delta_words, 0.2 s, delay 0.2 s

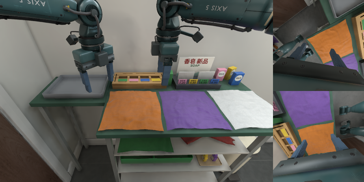R 93 216 394, 1 100 1, 1 1 -100, 81. L -126 232 368, 0 100 0, 66 0 75, 81. Base. Head 0 36. Camera 406, 0 59 81, 100 0 0

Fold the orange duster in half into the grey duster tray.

R left 7 down 28 away 9 tipaway 0 close 8 L right 6 down 23 away 18 ccw 16 close 8 B500500500 E500501
